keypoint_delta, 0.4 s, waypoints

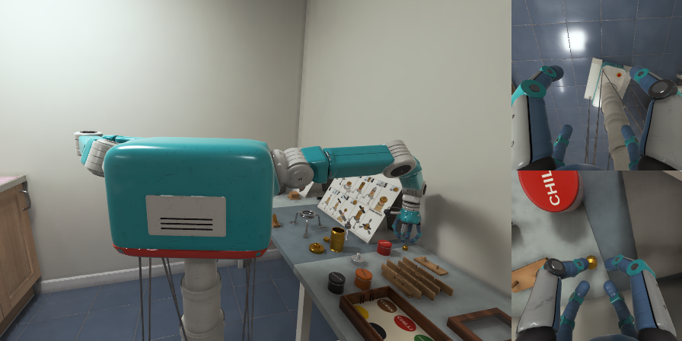R 624 487 910, 1 100 -1, 74 0 67, 32, tips 0 -23 123, 22 0 123, 0 22 123, -23 0 123. L -360 363 1007, 0 100 1, 53 -1 85, 106, tips 0 60 123, 60 0 123, 0 -59 123, -60 0 123. Base. Camera 532, 1 23 97, 100 -2 0

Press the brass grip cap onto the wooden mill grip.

R501533492507499506491499493t500507500i493500500m500493500r507500500 L500500500502500504498500496t500500500i500500499m500500500r500500499 B500500500
